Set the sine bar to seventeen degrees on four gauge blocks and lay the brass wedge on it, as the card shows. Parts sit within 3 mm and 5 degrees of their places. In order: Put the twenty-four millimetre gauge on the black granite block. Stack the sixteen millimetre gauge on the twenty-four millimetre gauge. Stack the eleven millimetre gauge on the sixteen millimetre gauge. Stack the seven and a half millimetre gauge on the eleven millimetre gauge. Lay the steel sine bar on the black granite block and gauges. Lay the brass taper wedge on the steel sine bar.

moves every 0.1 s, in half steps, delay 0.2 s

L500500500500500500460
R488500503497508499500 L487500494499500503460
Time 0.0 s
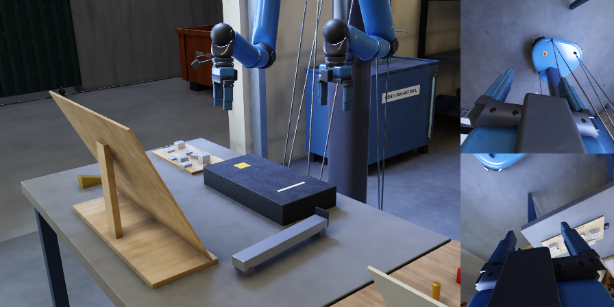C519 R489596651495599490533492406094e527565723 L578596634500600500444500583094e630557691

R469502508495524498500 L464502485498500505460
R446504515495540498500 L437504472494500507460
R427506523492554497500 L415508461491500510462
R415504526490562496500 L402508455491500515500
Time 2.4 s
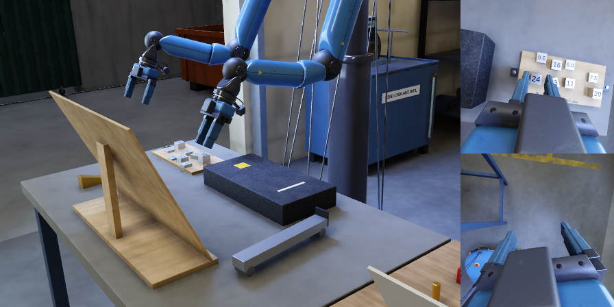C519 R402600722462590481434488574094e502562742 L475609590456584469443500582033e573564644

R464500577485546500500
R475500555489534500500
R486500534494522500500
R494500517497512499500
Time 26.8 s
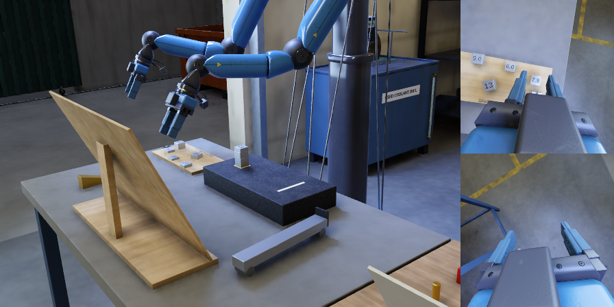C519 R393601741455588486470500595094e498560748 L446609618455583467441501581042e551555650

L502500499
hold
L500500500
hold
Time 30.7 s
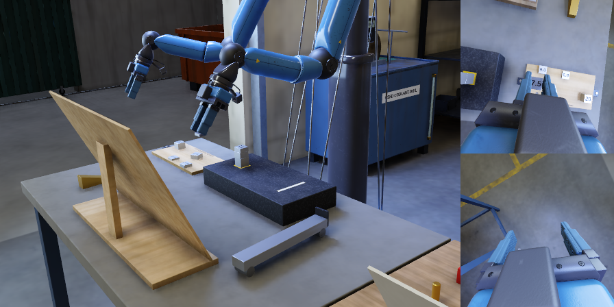C519 R393600741455588486470500595094e498560748 L476596579454583468442500582025e571563639

L564478424
L562478425
L561484428
L550500443
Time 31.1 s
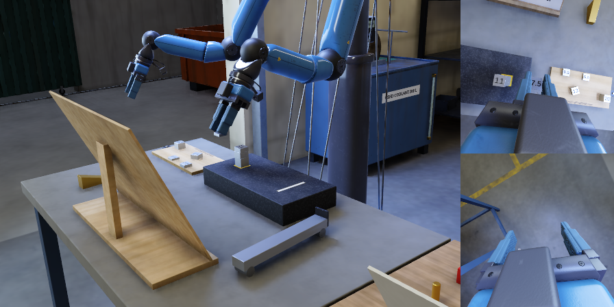C519 R393600741455588486470500595094e498560748 L491591562454583468442500582025e575562633

L536516462
L518520480
L506516493
L500510500
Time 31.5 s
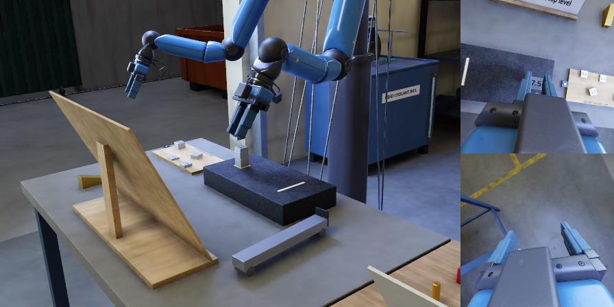C519 R393600741455588486470500595094e498560748 L500592551454583468442500582025e577562630

L499506503
hold
L500500500
hold
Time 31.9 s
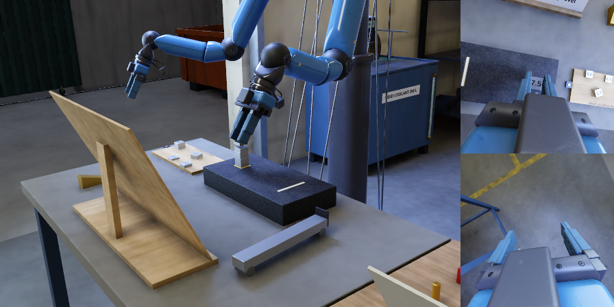C519 R393600741455588486470500595094e498560748 L500594551454583468442500582025e577562630

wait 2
L502504499
L502510499
L503510501
hold
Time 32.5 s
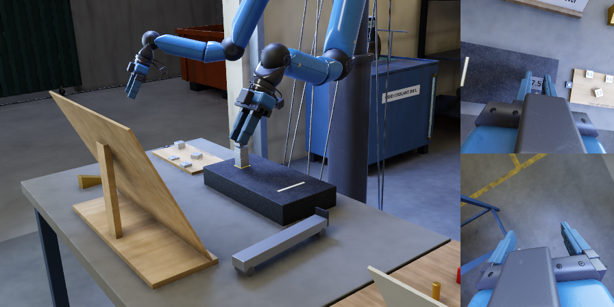C519 R393600741455588486470500595094e498560748 L501595550454583468442500582025e577562630

hold
hold
L500500500500500500529
hold
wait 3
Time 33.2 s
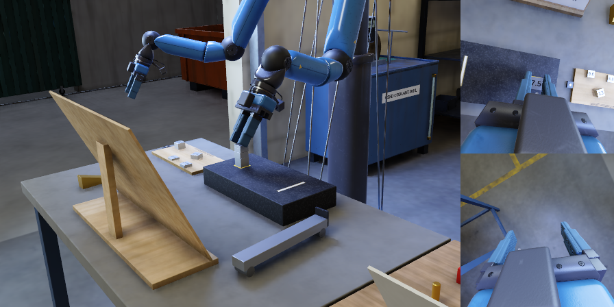C519 R393600741455588486470500595094e498560748 L501596551454583467442500582025e577562631

hold
hold
hold
L500486500
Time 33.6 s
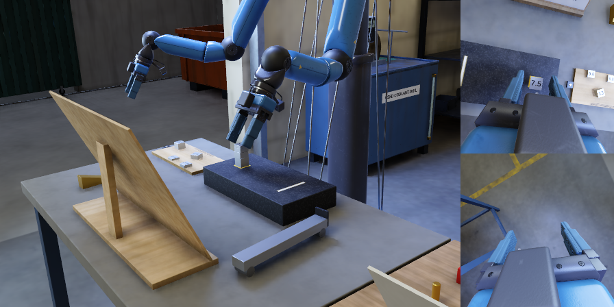C519 R393600741455588486470500595094e498560748 L501596551454583468442500582054e577562631

L500464500
L492454518501502497500
L481456549502506495500
L472468576503508492500
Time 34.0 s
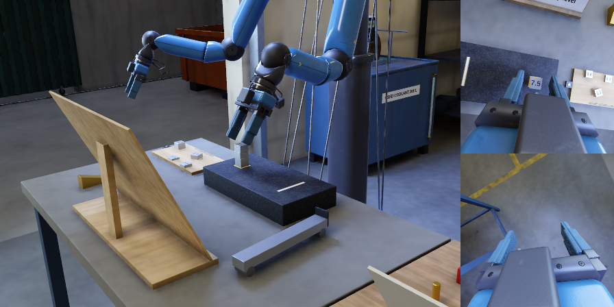C519 R393600741455588486470500595094e498560748 L501591551454583468442500582054e576562630

L468486593505510491500
L465498600506512489500
L465500600506512489500
L465500600507512491500
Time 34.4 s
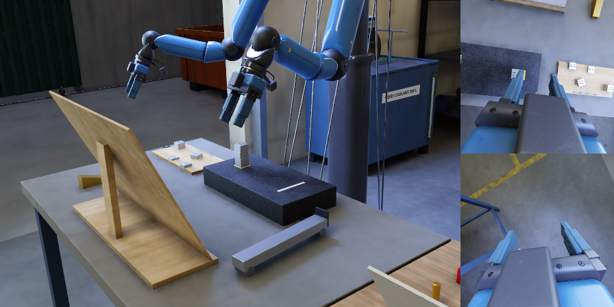C519 R393600741455588486470500595094e498560748 L495586568458586473448501585054e574563636

L465500600507512491500
L465500600506512489500
L465498600507512491500
L467498593505512491500
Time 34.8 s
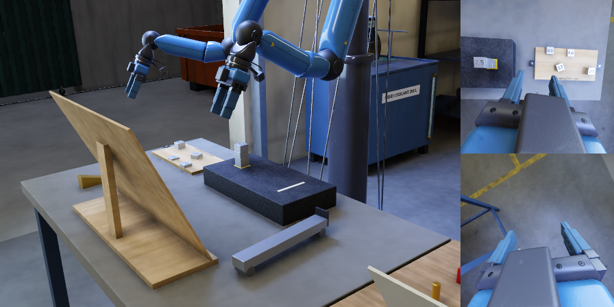C519 R393600741455588486470500595094e498560748 L487586591463591480456501590054e571563641

L471498583505510491500
L479498565504508494500
L486498540503506497500
L493500520
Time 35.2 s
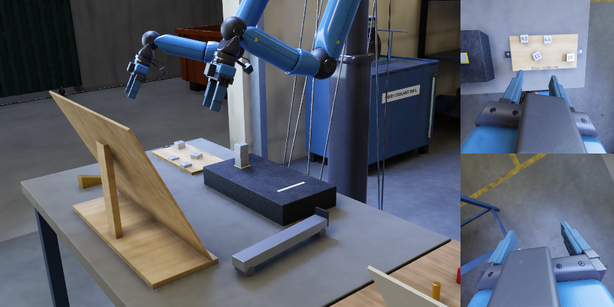C519 R393600741455588486470500595094e498560748 L480586611467594486463501593054e567563646

L497500508
L501500502502500499500
hold
hold
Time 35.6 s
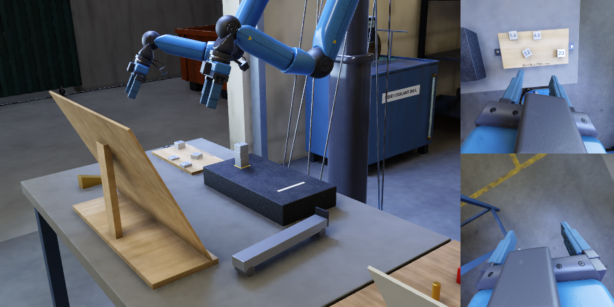C519 R393600741455588486470500595094e498560748 L479586615468594488465500594054e566562646

B501501501
B504505503
B508511506
B512517510
